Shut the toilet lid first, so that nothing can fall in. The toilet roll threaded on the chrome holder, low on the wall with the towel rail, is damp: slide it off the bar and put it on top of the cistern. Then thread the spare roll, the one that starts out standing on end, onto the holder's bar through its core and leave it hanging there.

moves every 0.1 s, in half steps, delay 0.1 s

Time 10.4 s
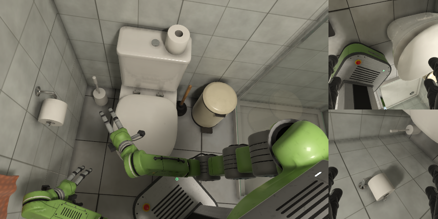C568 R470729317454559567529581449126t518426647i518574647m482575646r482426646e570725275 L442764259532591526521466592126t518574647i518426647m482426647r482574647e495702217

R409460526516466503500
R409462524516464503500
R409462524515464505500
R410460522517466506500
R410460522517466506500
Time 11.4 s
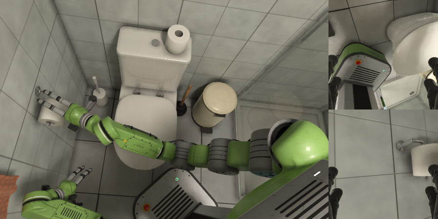C568 R423709329420539546541591494126t518426647i518574647m482574646r482426646e544713284 L442764259532591526521466592126t518574647i518426647m482426647r482574647e495702217

R489494502
R500498500
hold
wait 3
R504500499
hold
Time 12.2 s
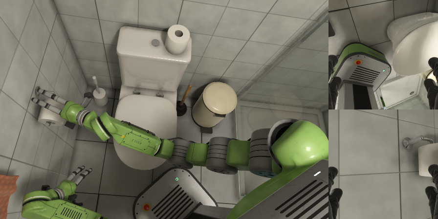C568 R420707329417537542540592497126t518426647i518574647m482574646r482426646e542712286 L442764259532591526521466592126t518574647i518426647m482426647r482574647e495702217

R504498499
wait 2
L502500501
R503504499e497508501 L502504501e498506499
R503512499e497516501 L502514501e500514500
R503524499e498528499 L503524499e500526500
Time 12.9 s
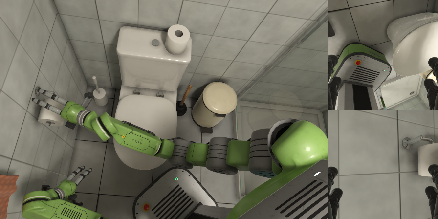C568 R420708329417537542540592497126t518426647i518574647m482574646r482426646e542713286 L442765259532591526521466592126t518574647i518426647m482426647r482574647e495702217

R502534501e497536501 L502534501e500536500
R502544501e500544500 L502544501e500546500
R502550501e502546501 L502552501e498550499
R503554499e503546499 L503552499e498548499
R504548499e500544500 L503546499e500546500
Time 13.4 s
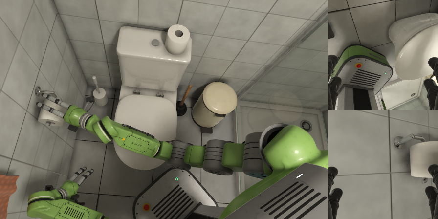C568 R420718329417537542540592497126t518426647i518574647m482574646r482426646e542723286 L442775259532591526521466592126t518574647i518426647m482426647r482574647e495713217

R504540499e500544500 L500540500e500544500
R502542501e498544499 L500544500e498544499
R502546501e498544499 L502546501e500546500
R502540501e498542499 L502540501e500544500
R503538499e498542499 L502538501e500542500
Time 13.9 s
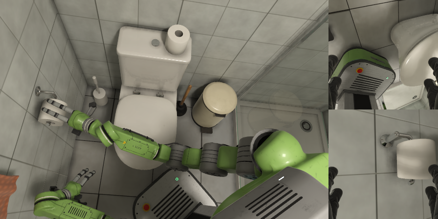C568 R420733329417537542540592497126t518426647i518574647m482574646r482426646e543737286 L442789259532591526521466592126t518574647i518426647m482426647r482574647e495727217

R503540499e498544499 L503540499e500542500
R503542499e498544499 L503542499e500544500
R502542501e498544499 L502542501e500544500
R502542501e500544500 L500544500e498546499
R502544501e500544500 L503544499e500546500
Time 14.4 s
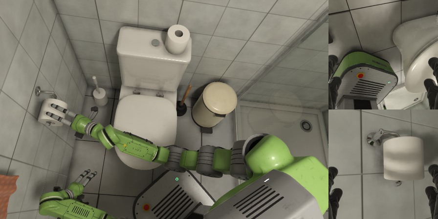C568 R420743329417537542540592497126t518426647i518574647m482574646r482426646e543746286 L442799259532591526521466592126t518574647i518426647m482426647r482574647e495736217

R503542499e500544500 L503540499e500544500
R503542499e500544500 L502542501e500544500
R503540499e498544499 L500542500e498544499
R502538501e497544501 L500538500e500544500
R502530501e496540501 L502530501e500540500
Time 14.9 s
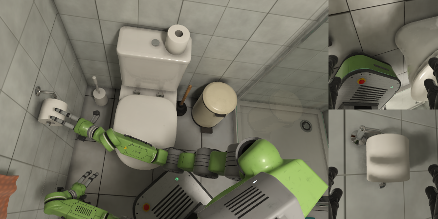C568 R420755329417537542540592497126t518426647i518574647m482574646r482426646e543758286 L442811259532591526521466592126t518574647i518426647m482426647r482574647e495748217

R502518501e497528501 L502520501e500526500
R503506499
R503500499
L503500499
hold
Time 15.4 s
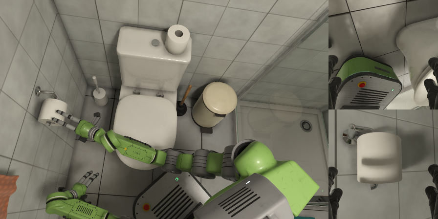C568 R420759329417537542540592497126t518426647i518574647m482574646r482426646e542764286 L442816259532591526521466592126t518574647i518426647m482426647r482574647e494754217

hold
R485498512
R464500524
R449506531
R442516533
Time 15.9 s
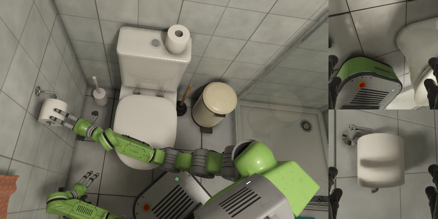C568 R415760332417537542540592497126t518426647i518574647m482574646r482426646e537760288 L442816259532591526521466592126t518574647i518426647m482426647r482574647e495754217

R440522534
R443524531
R454520524
R466514518
R482506511
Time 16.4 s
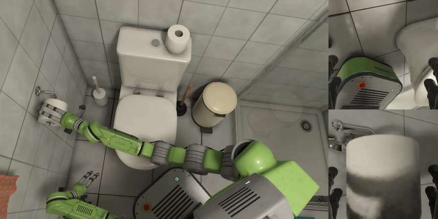C568 R400766340417537543540592497126t518426647i518574647m482574646r482426646e525748293 L442816259532591526521466592126t518574647i518426647m482426647r482574647e495754217

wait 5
R502498501
hold
hold
R502498501
hold
Rt500503500i500497500m500497500r500504500
Rt500509500i500491500m500491500r500509500
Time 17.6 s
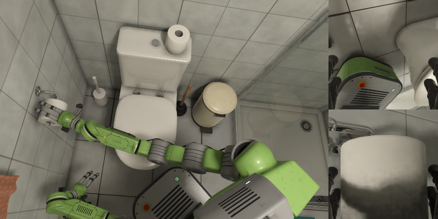C568 R398766341417537542540592497126t518426647i518574647m482574646r482426646e525747293 L442816259532591526521466592126t518574647i518426647m482426647r482574647e495754217

Rt500511500i500488500m500488500r500512500
Rt500510500i500489500m500488500r500512500
Rt500508500i500491500m500495500r500505500
Rt500506500i500496500m500495500r500505500
Rt500502500i500500499m500499500r500501500
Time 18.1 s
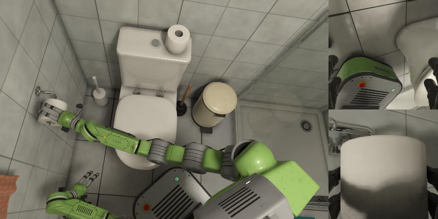C568 R398766341417537542540592497102t518441647i518559647m482560647r482441647e525747293 L442816259532591526521466592126t518574647i518426647m482426647r482574647e495754217

Rt500496501i500495501m500493501r500507501
Rt500501501i500487501m500487501r500514501
Rt500507502i500481502m500481501r500519501
Ri500483501r500519501
hold
Rr500519501
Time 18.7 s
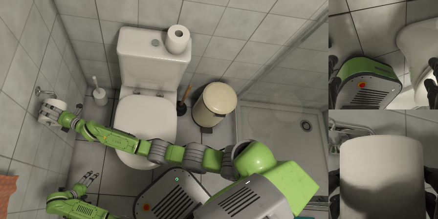C568 R398766341417537542540592497095t518443649i518554648m482554647r482444647e525747293 L442816259532591526521466592126t518574647i518426647m482426647r482574647e495754217

hold
Rt500503500i500488500r500517500
Rt500501500i500491501m500490501r500513501
Rt500498500i500494501m500494501r500509501
Rt500496499i500498500m500498500r500506500
Rt500495499i500502500m500501500r500503500
R503492499t500498499i500497500m500497500r500507500
R503482497t500501500i500495500m500495500
R503476492r500507501
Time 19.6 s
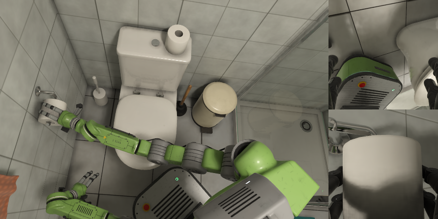C568 R398766341417537542540592497098t518440648i518554648m482554648r482446647e525747293 L442816259532591526521466592126t518574647i518426647m482426647r482574647e495754217

R501478485
R500486470r500508501
R499490453m500495501
R497496440
R497498434
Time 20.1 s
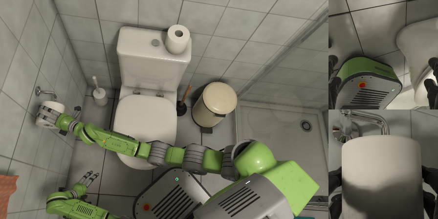C568 R398762333417537542540592497095t518442648i518553648m482553648r482445647e525748289 L442816259532591526521466592126t518574647i518426647m482426647r482574647e495754217

R498498432
R499496430
R499496430
R496498431
R497498440
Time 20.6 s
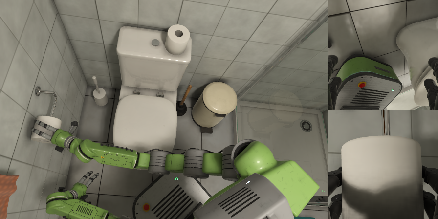C568 R397762317417537542540592497095t518442648i518553648m482553648r482445647e525750282 L442816259532591526521466592126t518574647i518426647m482426647r482574647e495754217

R498498451
R501498466
hold
R503498497
hold
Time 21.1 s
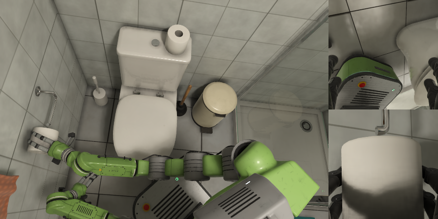C568 R396762306417537543540592497095t518442648i518553648m482553648r482445647e524749277 L442816259532591526521466592126t518574647i518426647m482426647r482574647e495754217

hold
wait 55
R523490495496504505500
R546482490489510509500
R568470492483516513500
R580456500480518516500
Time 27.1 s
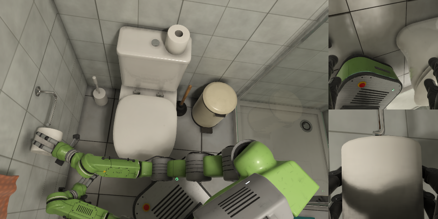C568 R402760305418536544536593490095t518442648i518553648m482553648r482445647e528753276 L442816259532591526521466592126t518574647i518426647m482426647r482574647e495754217

R586448515478520520500
R584444533476522519500
R579444548476522519500
R575444558476522521500
R572448567476524521500
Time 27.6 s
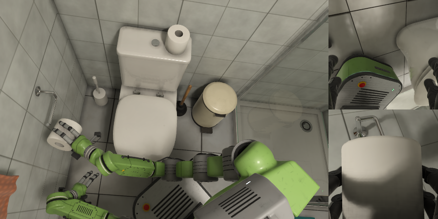C568 R425745314421531552513592463095t518442648i518553647m482553648r482445647e542764277 L442816259532591526521466592126t518574647i518426647m482426647r482574647e494754217

R570452575476524519500
R566456580476522519500
R564460583476522519500
R563462587478524520500
R561464587478524520500
